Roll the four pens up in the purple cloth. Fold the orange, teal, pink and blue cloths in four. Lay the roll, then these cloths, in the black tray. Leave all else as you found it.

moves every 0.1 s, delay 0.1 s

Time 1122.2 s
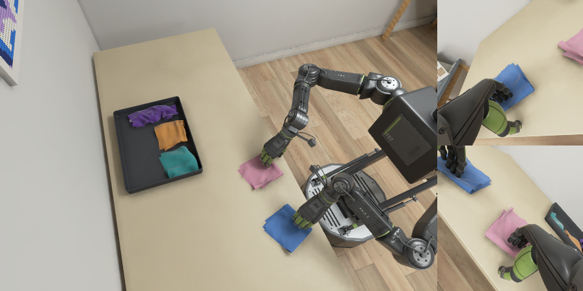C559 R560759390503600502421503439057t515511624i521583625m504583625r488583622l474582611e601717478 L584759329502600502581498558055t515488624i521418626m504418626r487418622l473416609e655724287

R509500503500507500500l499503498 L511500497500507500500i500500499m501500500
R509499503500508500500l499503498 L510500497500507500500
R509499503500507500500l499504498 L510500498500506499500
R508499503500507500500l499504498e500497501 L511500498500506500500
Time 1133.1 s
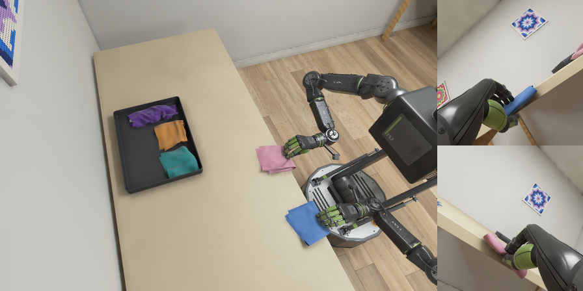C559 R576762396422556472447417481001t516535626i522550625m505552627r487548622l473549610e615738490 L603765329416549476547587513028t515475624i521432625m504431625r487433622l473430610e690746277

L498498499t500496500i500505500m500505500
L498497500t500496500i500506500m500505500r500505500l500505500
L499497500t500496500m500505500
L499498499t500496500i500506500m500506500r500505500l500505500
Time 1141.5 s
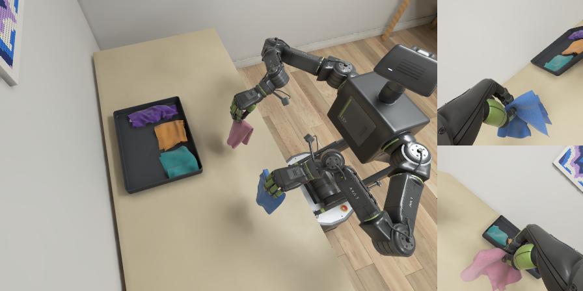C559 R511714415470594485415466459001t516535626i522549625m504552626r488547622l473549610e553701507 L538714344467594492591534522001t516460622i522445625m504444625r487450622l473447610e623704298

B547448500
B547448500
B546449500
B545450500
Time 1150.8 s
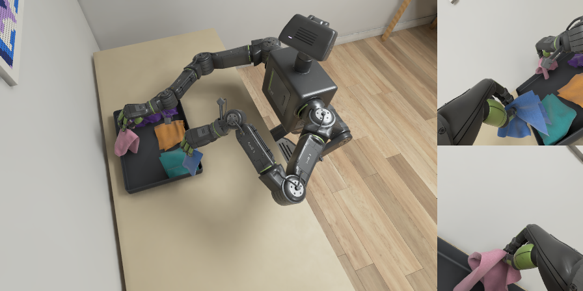C559 R400730410437573474433432472001t516535626i522550625m504552626r488547622l473549610e480721501 L472714379467594492591534522001t516460622i522445625m504444625r487450622l473447610e557704332

R511504505
R511504505500500502500
R511503505499500502500
R511505505499500502500
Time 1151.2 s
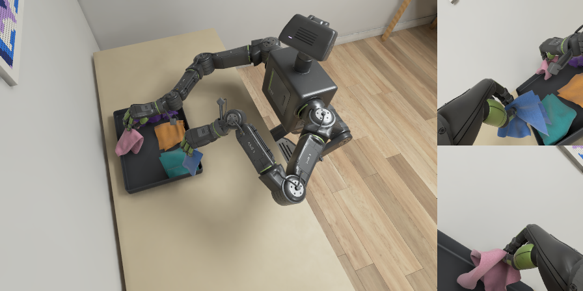C559 R403732412435571474434430473001t516535626i522550625m504552626r488547622l473549610e480724503 L472714379467594492591534522001t516460622i522445625m504444625r487450622l473447610e557704332

R511504506499501502500
R511505505499500502500
R511504504499500502500e502506507
R511505505499500502500e501504507
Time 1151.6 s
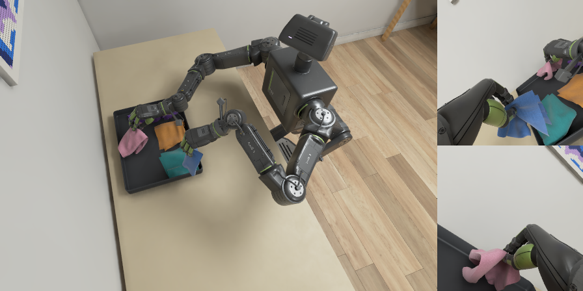C559 R408734413433569473436427474001t516535626i522550625m504552626r488547622l473549610e481727507 L472714379467594492591534522001t516460622i522445625m504444625r487450622l473447610e557704332

R511505505499500502500
R510505505499500502500
R508503504
R506502503500500501500
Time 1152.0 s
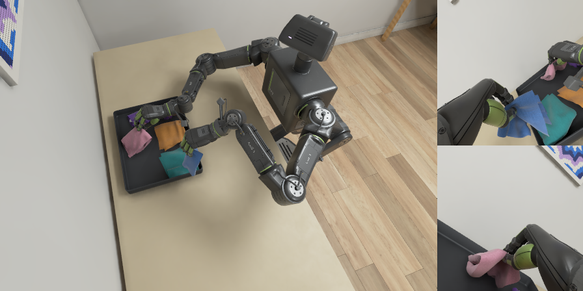C559 R413737415430566472438425476001t516535626i522550625m504552626r488547622l473549610e483730511 L472714379467594492591534522001t516460622i522445625m504444625r487450622l473447610e557704332

hold
R502500501
R501499501
hold
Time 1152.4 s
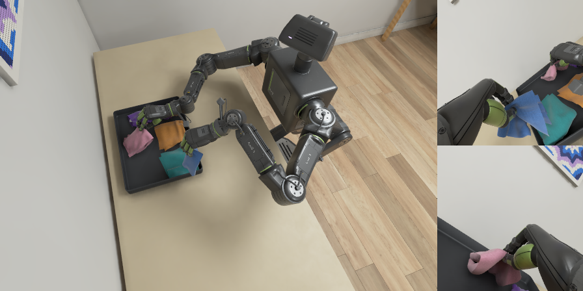C559 R414738416430566472439425476001t516535626i522550625m504552626r488547622l473549610e483731511 L472714379467594492591534522001t516460622i522445625m504444625r487450622l473447610e557704332

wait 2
R503500501
R505501502
R507502504
R508503505500499500500
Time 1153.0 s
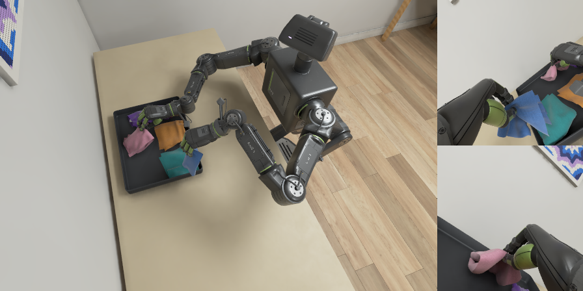C559 R415738416430566472439425476001t516535626i522550625m504552626r488547622l473549610e483732512 L472714379467594492591534522001t516460622i522445625m504444625r487450622l473447610e557704332

R509505504
R509505504
R509505504500499499500
R509505504501499499500
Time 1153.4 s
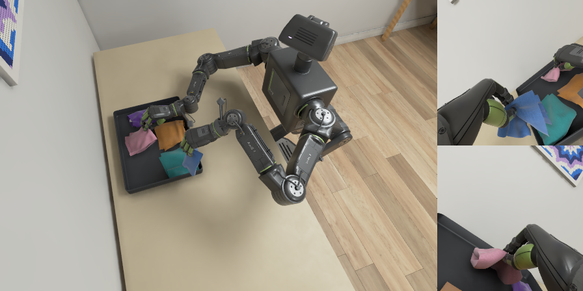C559 R418741418430566471439425475001t516535626i522550625m504552626r488547622l473549610e484734515 L472714379467594492591534522001t516460622i522445625m504444625r487450622l473447610e557704332

R509505504501499499500
R508506504501499498500
R507506503501499497500
R507506503501499497500
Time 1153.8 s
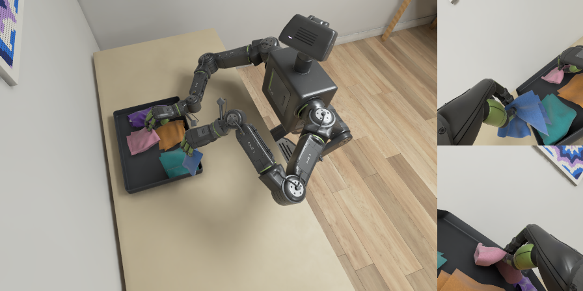C559 R422743419432568471438426473001t516535626i522550625m504552626r488547622l473549610e485734517 L472714379467594492591534522001t516460622i522445625m504444625r487450622l473447610e557704332

R508506503501499497500e500498503
R507507503501500497500e500498503
R506507503502500496500
R506508502502500496500
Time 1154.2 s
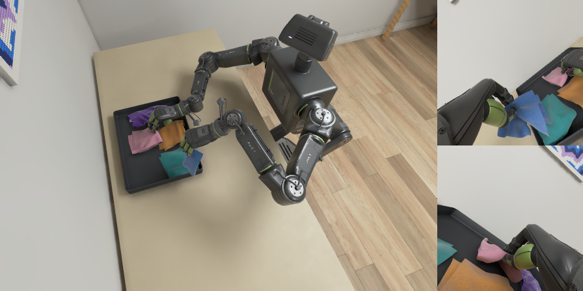C559 R424747420436571472435430472001t516535626i522550625m504552626r488547622l473549610e485734518 L472714379467594492591534522001t516460622i522445625m504444625r487450622l473447610e557704332

R505507502502500495500
R505508502503500495500
R503506502502500496500
R502504501501500496500
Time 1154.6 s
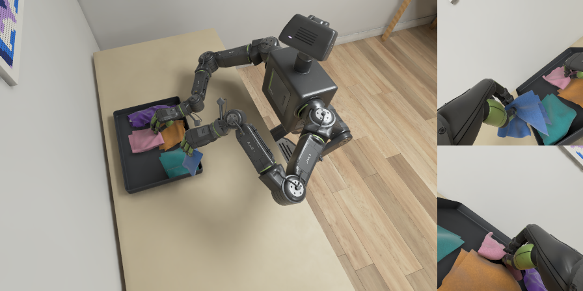C559 R427751421442577475429436469001t516535626i522550625m504552626r488547622l473549610e485734519 L472714379467594492591534522001t516460622i522445625m504444625r487450622l473447610e557704332

hold
hold
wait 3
R500499500
R499499499t501520493i498493497m500495497r500502500l500502500
